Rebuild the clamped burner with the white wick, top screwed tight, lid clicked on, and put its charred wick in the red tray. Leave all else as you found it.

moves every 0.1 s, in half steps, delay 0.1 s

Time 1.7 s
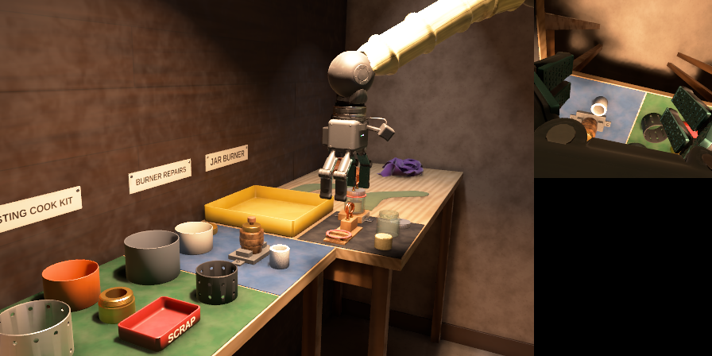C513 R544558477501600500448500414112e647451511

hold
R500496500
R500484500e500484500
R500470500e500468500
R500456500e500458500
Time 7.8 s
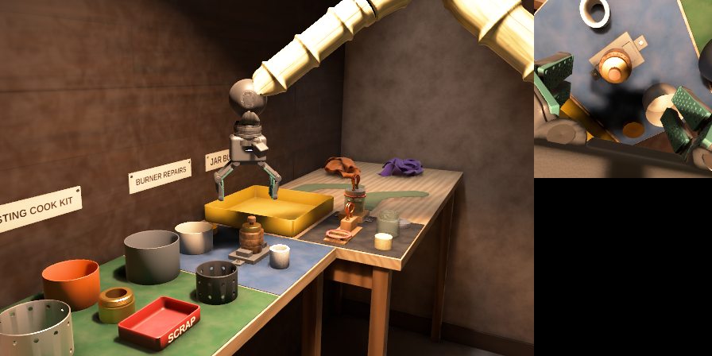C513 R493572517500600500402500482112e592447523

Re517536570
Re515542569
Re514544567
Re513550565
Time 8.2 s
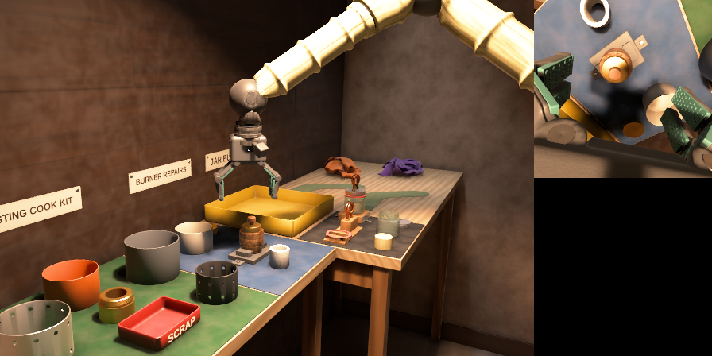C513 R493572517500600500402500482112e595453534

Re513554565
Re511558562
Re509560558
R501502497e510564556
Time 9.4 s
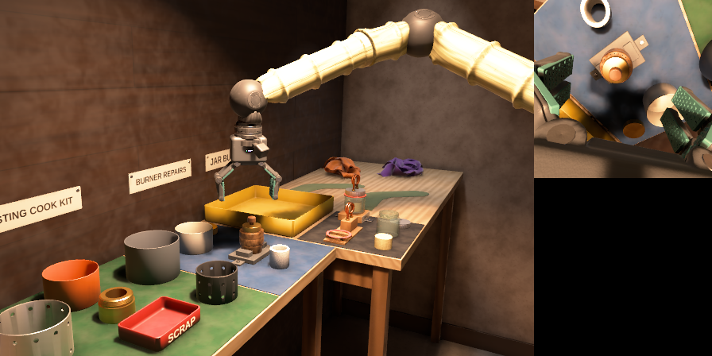C513 R493573517500600500401500483112e599475557

R512544504500526500500
R512560504500532500483e496516505
R508570505500534500500e489524505
R502574503498532501500e484524501
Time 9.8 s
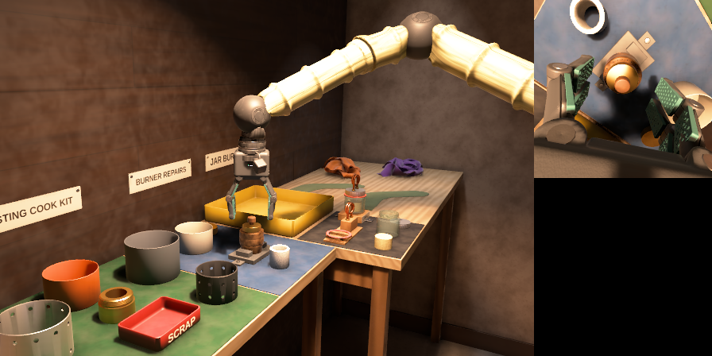C513 R496583519500600500400500504077e599476557

R500564500500524500500e485520498
R501546497500516500500
R501522497
R500506500
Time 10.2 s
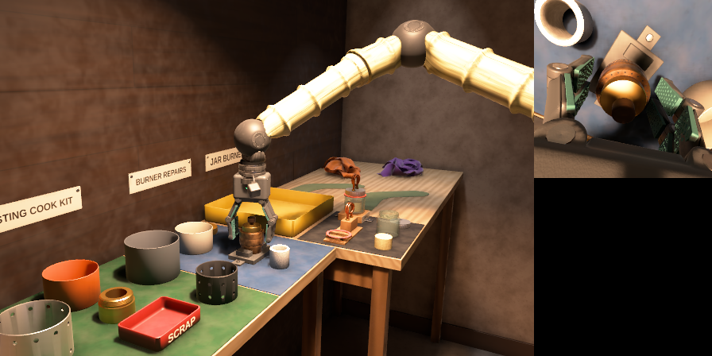C513 R496596519500600500402500520078e595481557

hold
R500500500500500500469
hold
hold
hold
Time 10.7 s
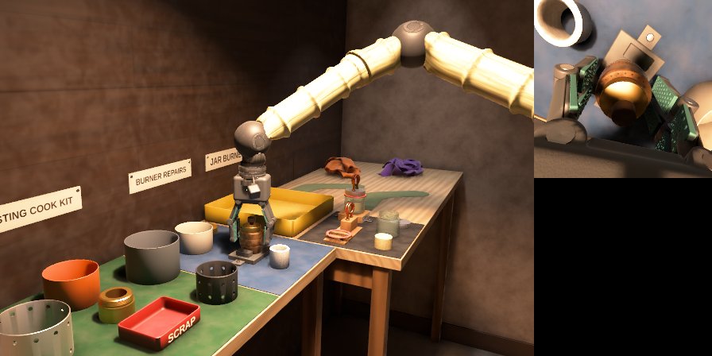C513 R496596519500600500402500520059e595482557

hold
hold
R502498499500472500500
R502498499500440500500e503518512
R502498499500414500500e505528518
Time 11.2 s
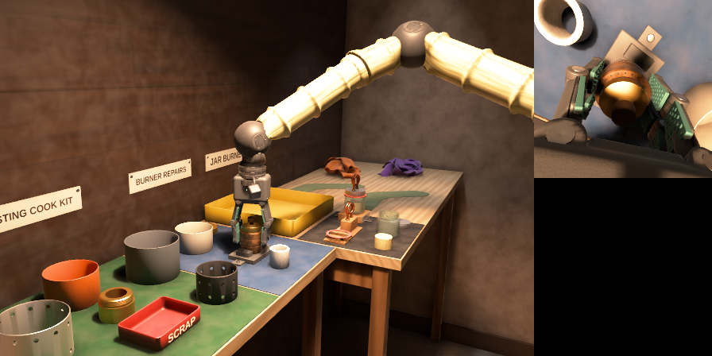C513 R495596519500600500401500513056e595482557

R502498499501400502500e507532522
R502498499501394502500
R502498499501392502500e507530519
R502498499501394502500
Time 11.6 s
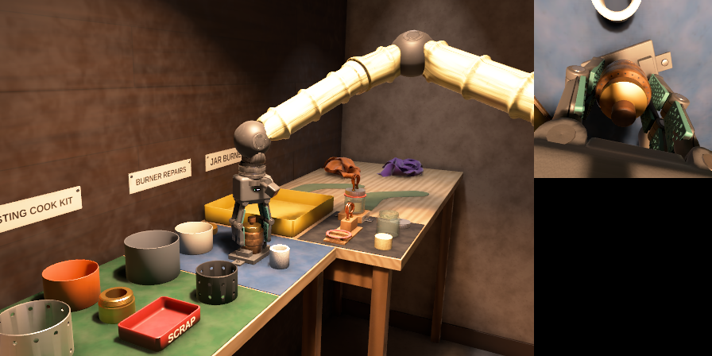C513 R495596519500600500421500438056e596489562

R502498499500394500500e506528517
R502498499500394500500e506530517
R502498499500394500500
R503498501503392501500e505522511
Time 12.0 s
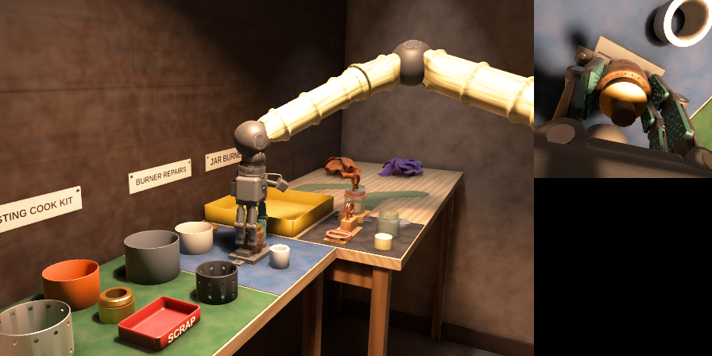C513 R495596519500600499488499401056e597495565

R503498501503394501500
R503498501503394501500e505524511
R503498501503394501500
R501498502503394501500e504520509
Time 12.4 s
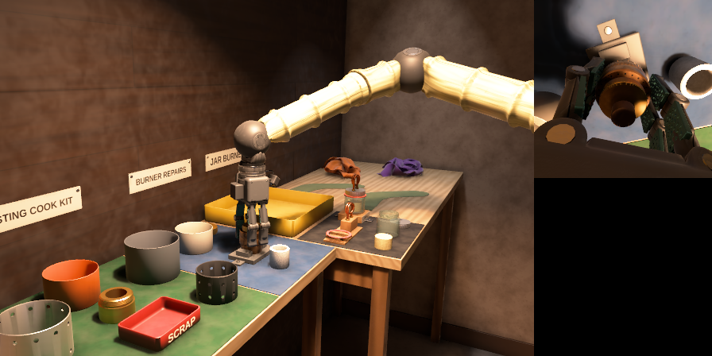C513 R495595519500600499555499416056e598499567

R501498502503394501500
R501498502501394502500e503520508
R501498502501394502500
R501498502501392502500e504516507
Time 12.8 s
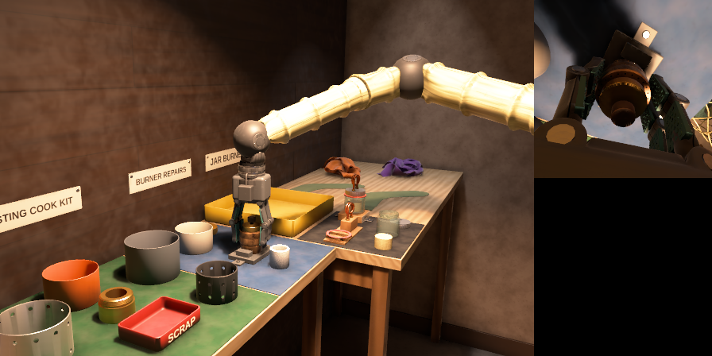C513 R495595518501600499598499479056e599503568

R501498502501392502500
R501498502502398503500e505516508
R501498502502412503500
R501498502499432503500
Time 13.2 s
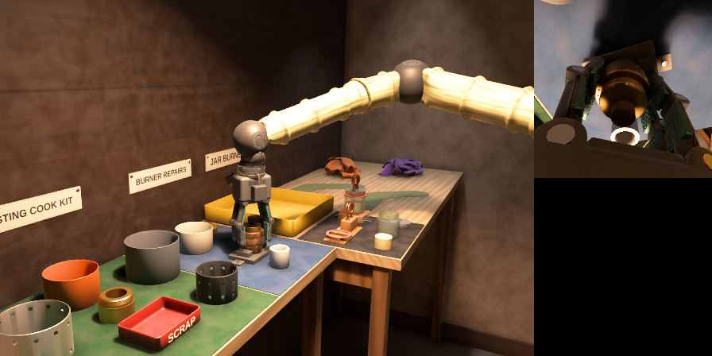C513 R495595518501600500584499555056e599506569

R499498503498462501500e506508506
hold
hold
R498498501499500503516
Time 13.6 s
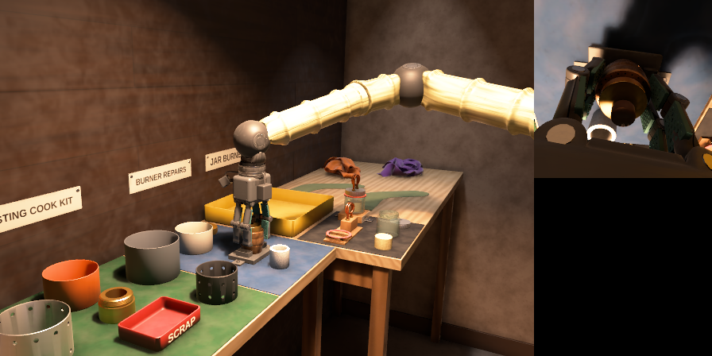C513 R495595519501600500562499579056e599507570

hold
hold
hold
R501500497
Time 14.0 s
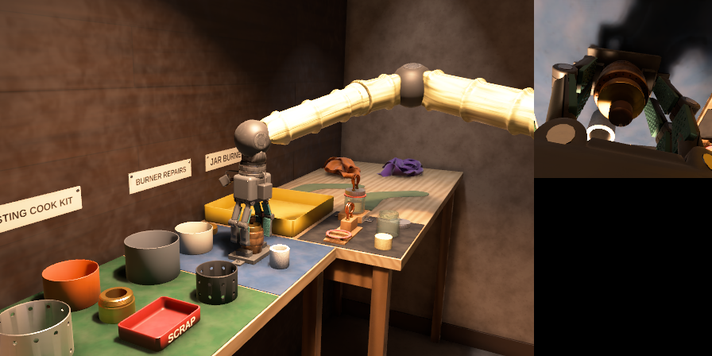C513 R495595519500600500562500579072e600507570

R502500499499524498500
R502500499499560498500e498492497
R499498498500588500500e492458484
R498498497500602500500e482402457
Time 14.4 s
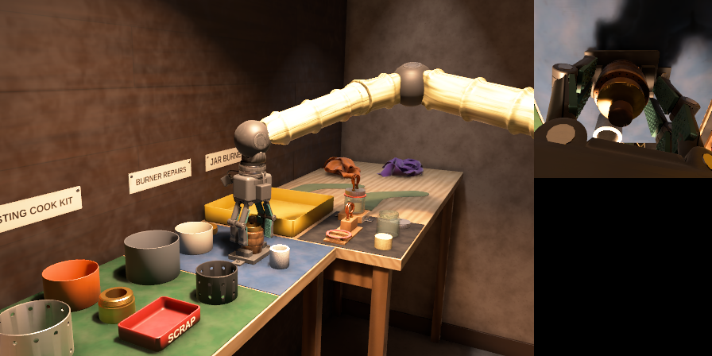C513 R496595519500600499577500564072e600506570

R499496498500608500500e482394450
R500496500500608500500
R501498502500608500500
R502500503499606498500e493470481
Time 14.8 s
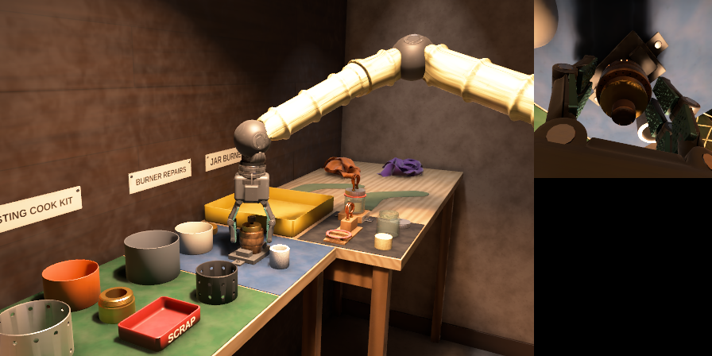C513 R495595518500600500600500492072e596489561

R501500497499604498500
R499498498500606500500e491472479
R499498498500606500500
R500500500500608500500e493468474
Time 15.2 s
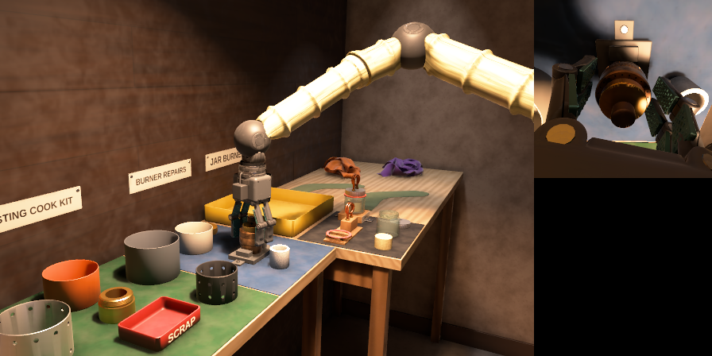C513 R495595519500600500564500423072e595482557

R500500500500610500500
R499498498500612500500e488464467
R499496498500612500500
R501498497498610501500e487462461
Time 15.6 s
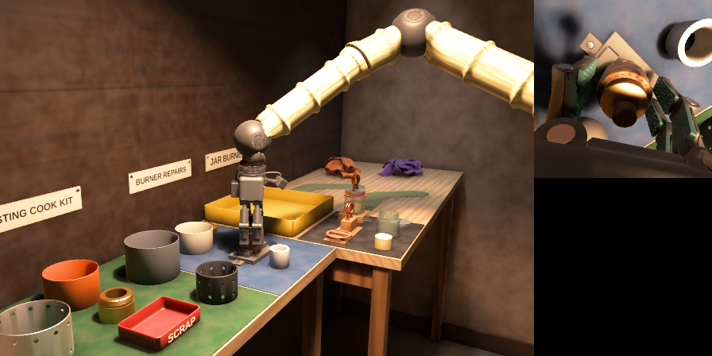C513 R495595519500600500487500401072e592474550

R500500500498610501500
R500500500500610500500e486462452
R500498500500608500500
R499498498500600500500e486468452
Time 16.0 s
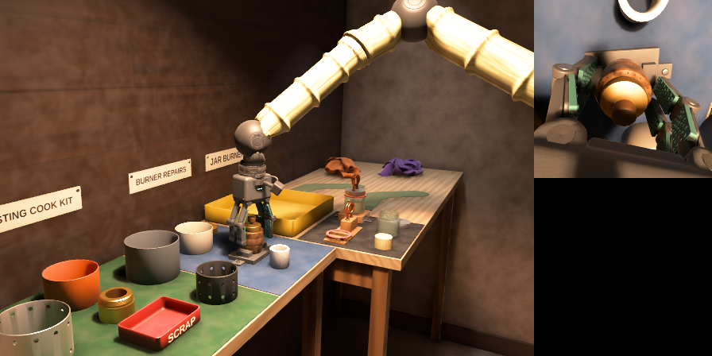C513 R495595519500600500418500442072e589466541

R500498500500578500500
R500500500500540500500
R500500500500512500500
hold
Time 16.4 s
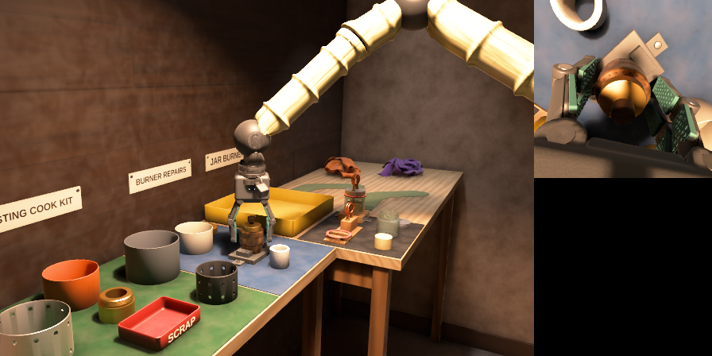C513 R495595519500600500400500495072e587461533

R502500499500500500474
hold
hold
hold
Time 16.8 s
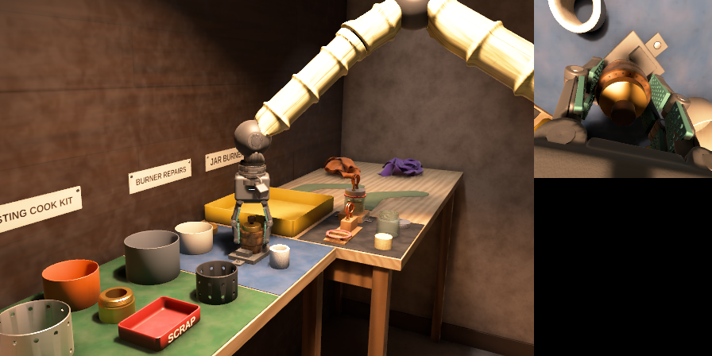C513 R496595519500600500400500496057e587461532

R500500500500488500500
R499500498500462500500
R500500500500434500500
R500500500500410500500e516532551
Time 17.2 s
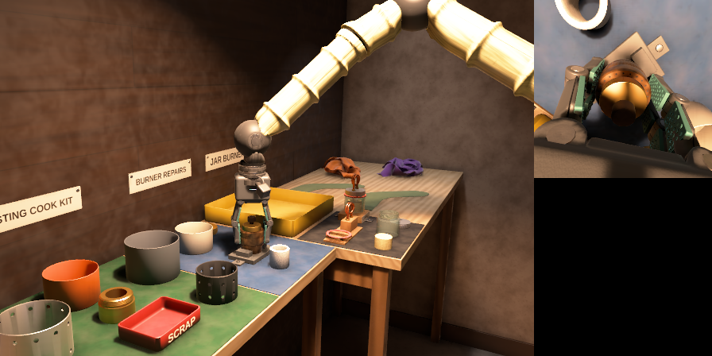C513 R496595519500600500401500483057e587462534

R500500500500396500500
R500500500500390500500e517542553
R500500500500388500500
R500500500502388499500e515542545
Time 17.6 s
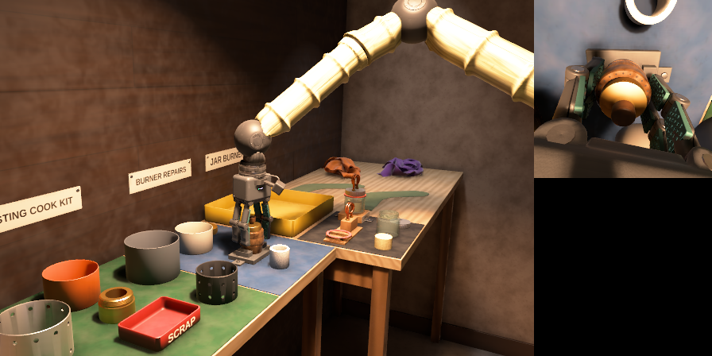C513 R495595519500600500438500421057e591469544

R500500500502390499500
R500500500502390499500e512540537
R500500500502390499500
R500500500500392500500e509536530
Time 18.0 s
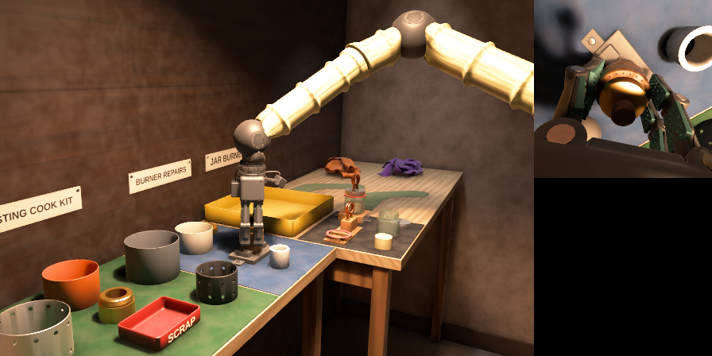C513 R495595518500600500516500401056e593477553

R501500502501394502500
R501500502501394502500e512532526
R501500502501394502500
R501500502501394502500e507528519
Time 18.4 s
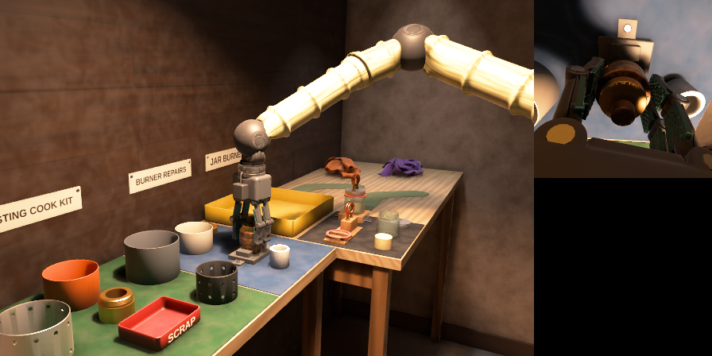C513 R495595518500600499582499443056e595485559

R501500502503394501500e507530519
R501500502501394502500
R499500503501394502500e508524516
R499500503501394502500
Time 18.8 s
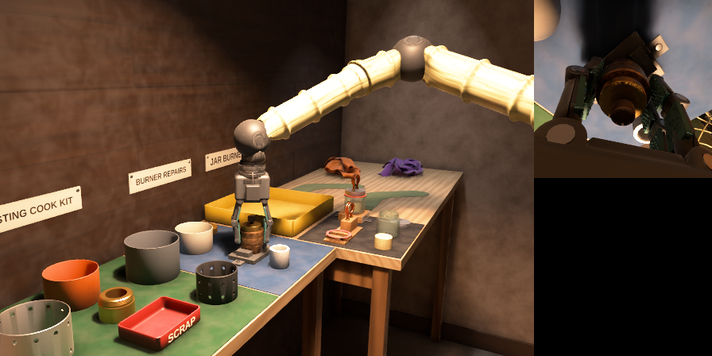C513 R495595518501600500598499518056e597491563

R498500501501396502500e506524513
R498500501501406502500
R498500501501422502500e504518509
R498500501501454502500
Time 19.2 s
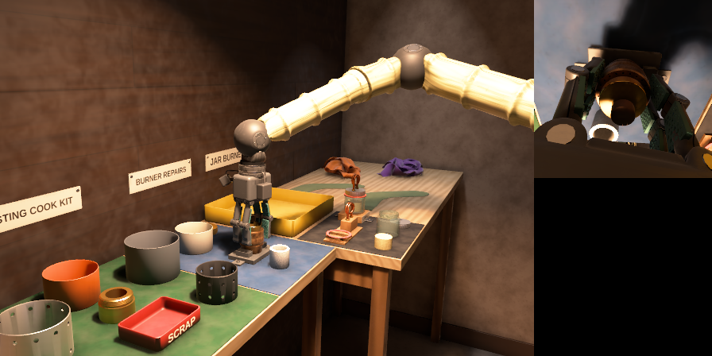C513 R496595519501600500559500581056e598496565

R498500501501482502500
hold
hold
R498500501500502500516
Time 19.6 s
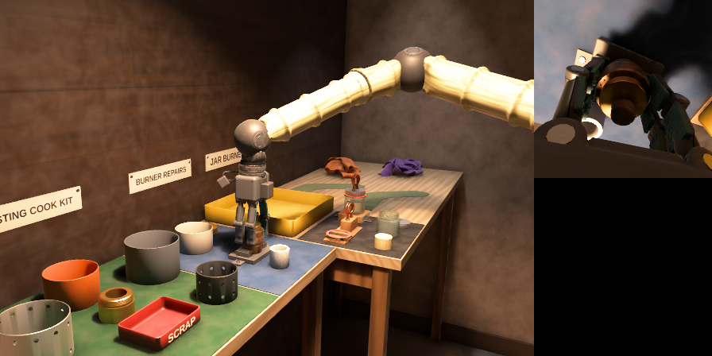C513 R496595519500600500540500592056e598497566

hold
hold
hold
R501498497500514500500
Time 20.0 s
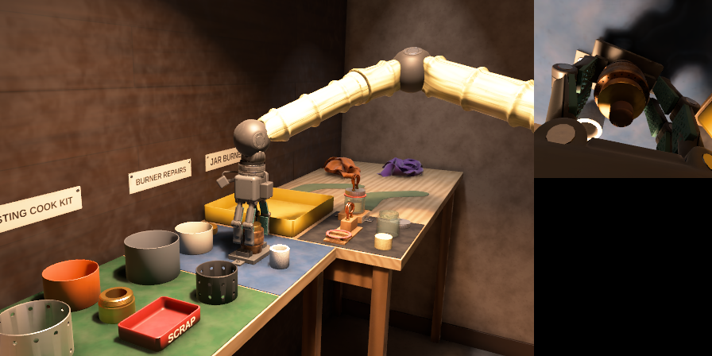C513 R495595519501600500541500591073e598497566

R501500497500548500500
R501500497500580500500
R500498500500598500500e493448474
R500498500500604500500
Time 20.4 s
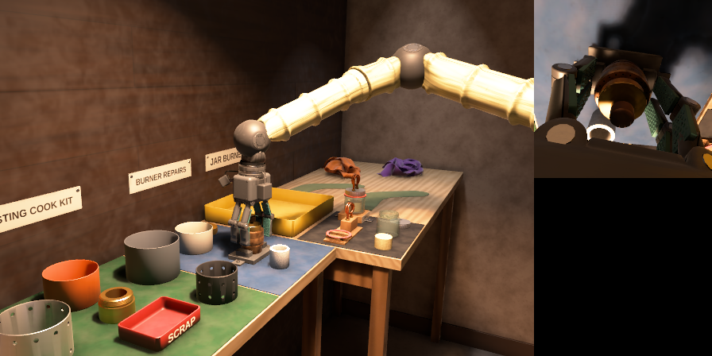C513 R495595519500600500568500574073e597494565

R499496498500606500500e493462478
R499500498500606500500
R500500500498604501500e494470480
R500498500500604500500
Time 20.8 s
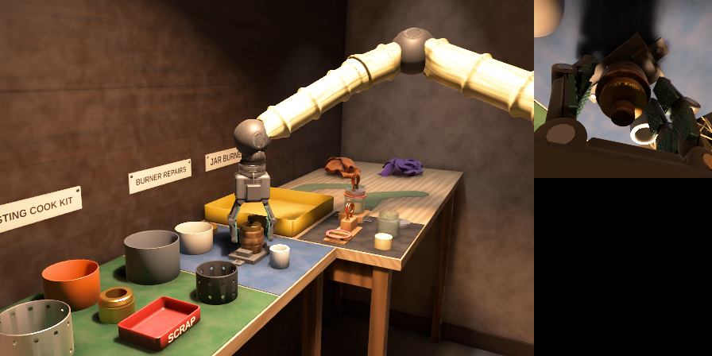C513 R495595519500600500600500494073e595483558

R502498499500608500500e491468475
R499498498500610500500
R500500500500610500500e491466470
R500498500500612500500
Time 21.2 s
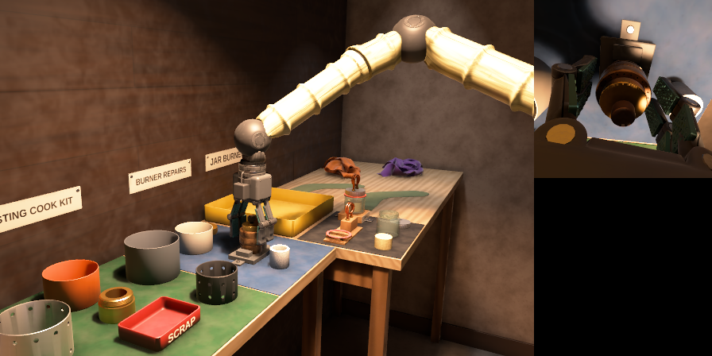C513 R495595519500600500572500431073e594478554

R502500499498612501500
R499498498498610501500e487464461
R499498498499610498500
R500500500499610498500e484464453
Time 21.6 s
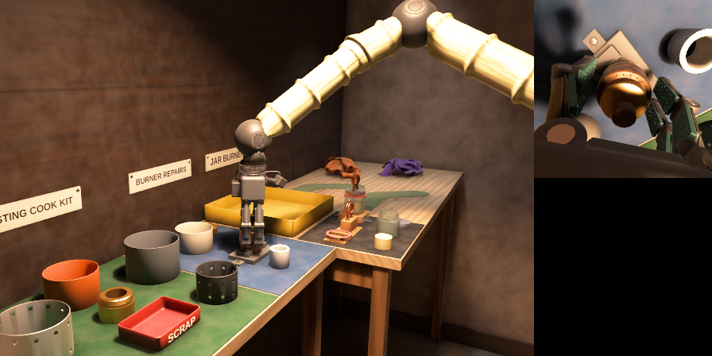C513 R495595519500600500498500400073e591469545

R499500498500610500500
R499498498500610500500e483464444
R500498500500602500500
R501498502500588500500
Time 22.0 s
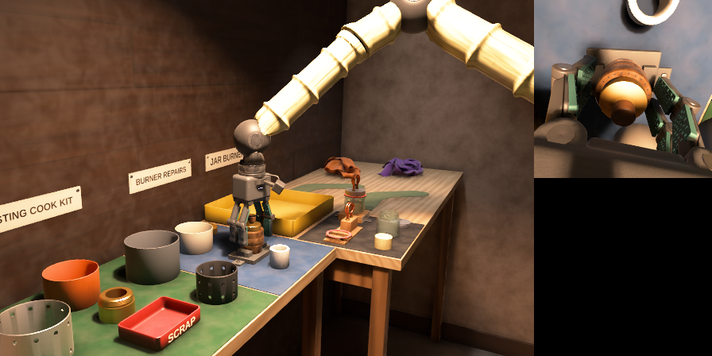C513 R495595519500600500425500434073e587462534

R500498500500554500500e492484472
hold
hold
R500502500500498500474
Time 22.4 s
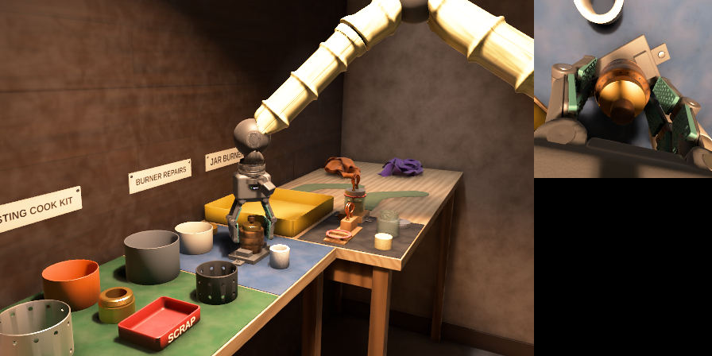C513 R495595519500600500404500471073e585458527

hold
hold
hold
R499500498501496502500
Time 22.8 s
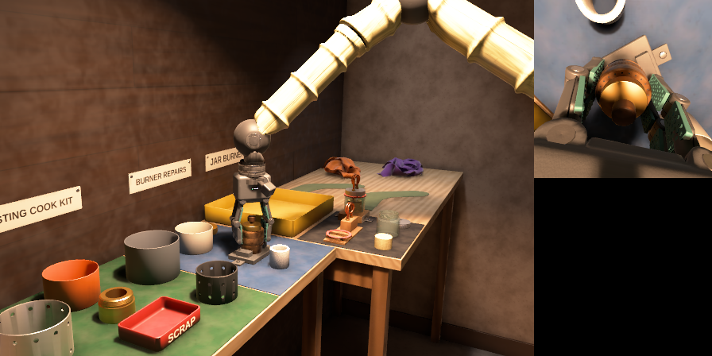C513 R496595519501600500404501471057e585458528

R499498498501472502500
R499498498500444500500
R500498500498416501500e517528553
R500498500500396500500
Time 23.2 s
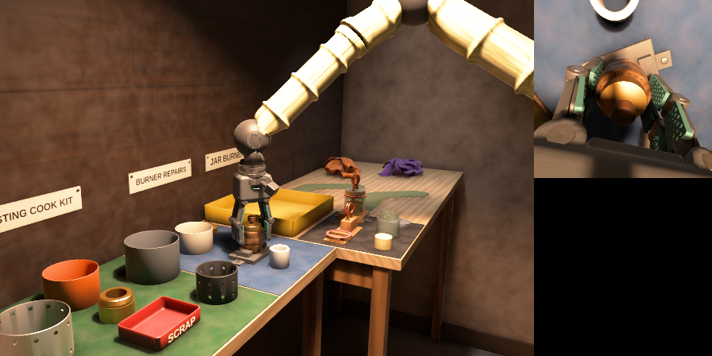C513 R495595519500600501412501452057e586459530

R500498500500390500500e521540563
R500496500500390500500
R500496500500390500500e518542555
R500496500500388500500
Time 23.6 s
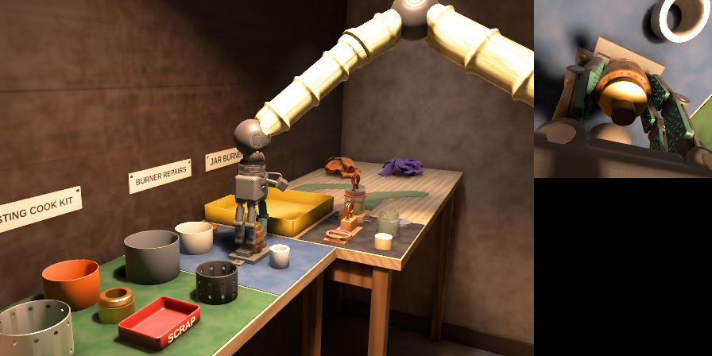C513 R495595519500600500473500404057e590467542

R500496500500388500500e515540545
R500494500502390499500
R501494502502390499500e514538536
R501494502501390502500
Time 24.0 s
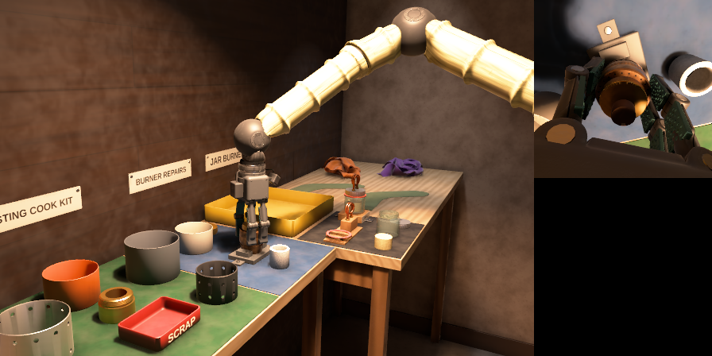C513 R495595518500600500553500415057e593475552

R501494502501390502500e512534530
R501494502501392502500
R501492502503394501500e510528522
R499492503503394501500e509528521
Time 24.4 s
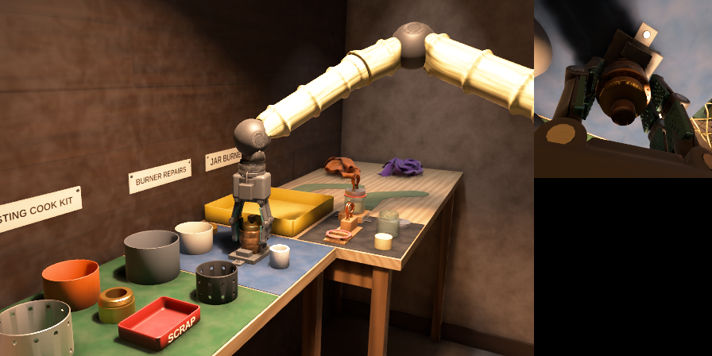C513 R495595518500600499600500491057e596485559

R499492503501394502500e510524520
R499492503501394502500e509524518
R499492503501394502500e508524516
R499490503501396502500e507522515
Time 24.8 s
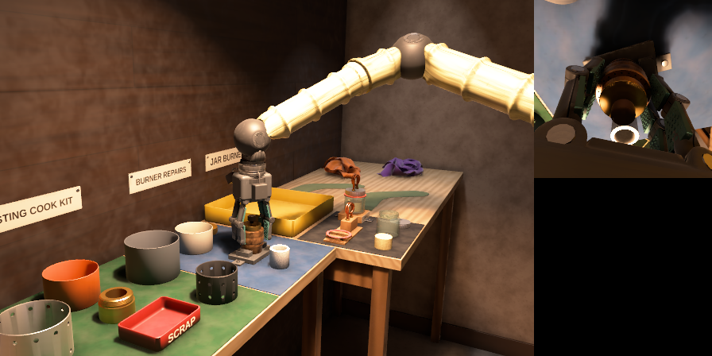C513 R496594518501600500583500556057e597490562

R499490503501406502500e506520513
R498490501501420502500e506514510
R498490501501446502500
R498492501501476502500
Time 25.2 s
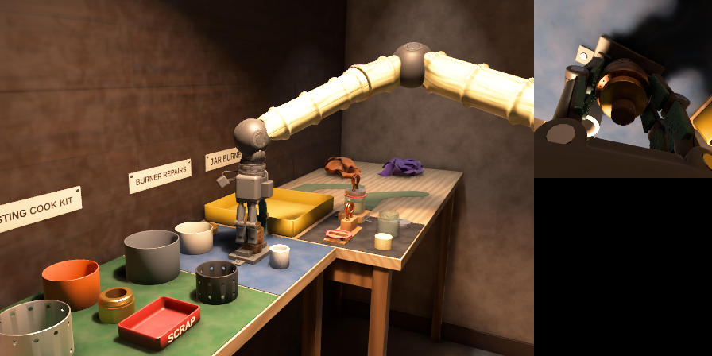C513 R496594519501600500527500596057e598495565

hold
hold
R501498497
R501484497
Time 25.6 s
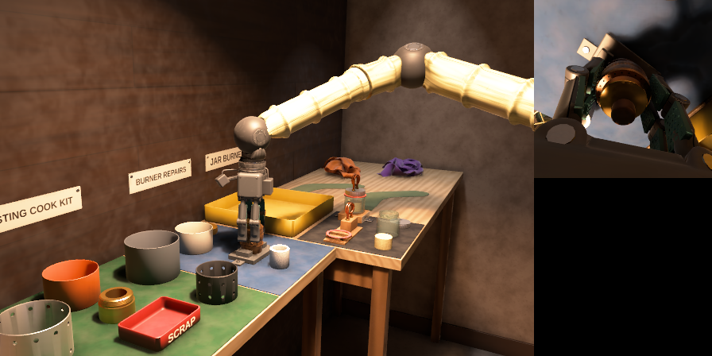C513 R495593519500600500516500599057e598494565

R501466497
R502450499
R506442501e517478504
R529448508
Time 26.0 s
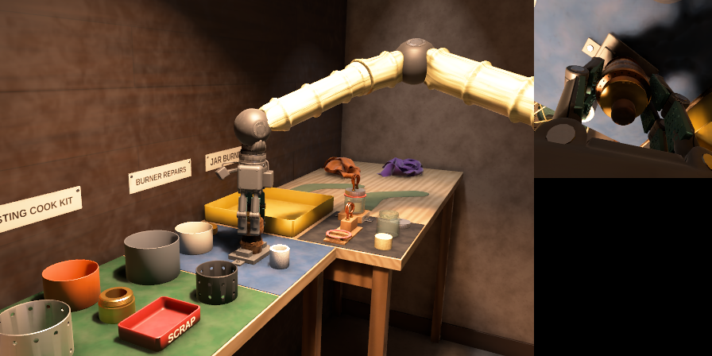C513 R495587519500600500517500599057e599491565

R556460517
R582478524
R597498528e583496549
R600520531
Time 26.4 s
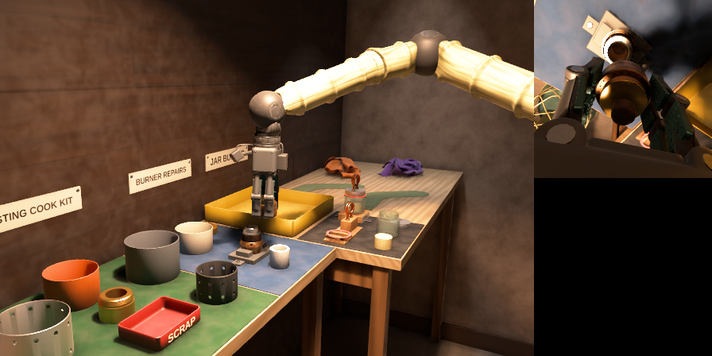C513 R506578522499600500517500599057e611486570

R592536529
R562564519
R531586508e506540517
R508588502e487542509
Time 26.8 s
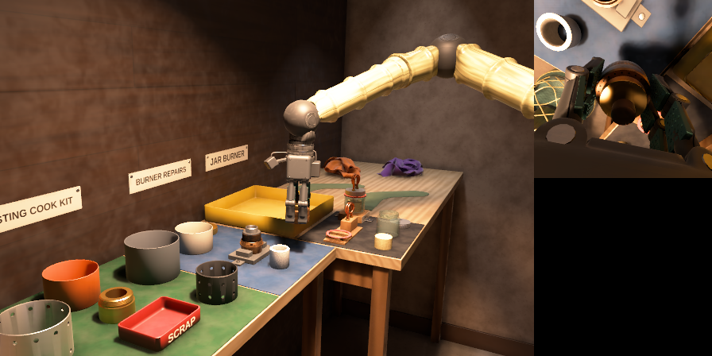C513 R525586528499600500517500599057e625488579

R503572501e483532504
R502548499e487524501
R502530499500500500519e494514502
R499514498
